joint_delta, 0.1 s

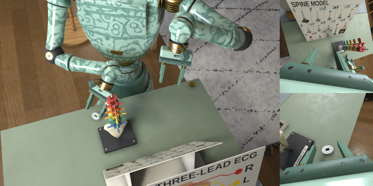R joints 40 12 -82 102 42 -136 -28, 414 -52 51, 62 -30 -73, -43 -90 0, 70. L joints 69 64 -37 135 124 -128 -69, 423 277 357, 42 -7 -91, 6 -99 11, 57. Torso joints 324. Base. Camera 1144 300 1218, -59 -11 -80, -19 98 0

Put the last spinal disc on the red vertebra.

R505501481482488531499500 L314653617538347737255500 T501 B500500500
